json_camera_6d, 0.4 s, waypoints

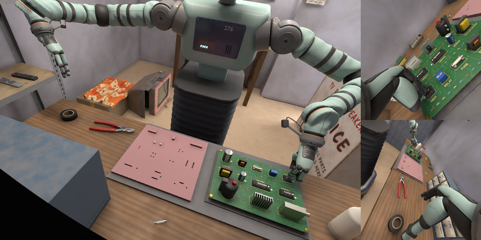R -432 -188 681, -11 77 63, 65 53 -54, 81, tips 13 -10 103, 18 89 104, 3 90 105. L 355 179 599, -11 78 62, 33 -56 76, 0, tips 18 -37 67, 15 -39 104, 6 -37 63. Camera 525, 11 -78 -62
{"right": {"position": [-0.432, -0.188, 0.681], "rotation": [0.749, -0.353, 0.560, 0.654, 0.529, -0.541], "gripper": 0.081, "thumb": [0.013, -0.010, 0.103], "index": [0.018, 0.089, 0.104], "middle": [0.003, 0.090, 0.105]}, "left": {"position": [0.355, 0.179, 0.599], "rotation": [-0.939, -0.286, 0.191, 0.326, -0.563, 0.759], "gripper": 0.000, "thumb": [0.018, -0.037, 0.067], "index": [0.015, -0.039, 0.104], "middle": [0.006, -0.037, 0.063]}}

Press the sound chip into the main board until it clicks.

{"right": {"position": [-0.432, -0.189, 0.681], "rotation": [0.749, -0.353, 0.560, 0.654, 0.529, -0.541], "gripper": 0.081, "thumb": [0.013, -0.010, 0.103], "index": [0.018, 0.089, 0.104], "middle": [0.003, 0.090, 0.105]}, "left": {"position": [0.353, 0.189, 0.608], "rotation": [-0.939, -0.285, 0.191, 0.326, -0.564, 0.759], "gripper": 0.000, "thumb": [0.019, -0.037, 0.068], "index": [0.014, -0.040, 0.105], "middle": [0.006, -0.036, 0.063]}}
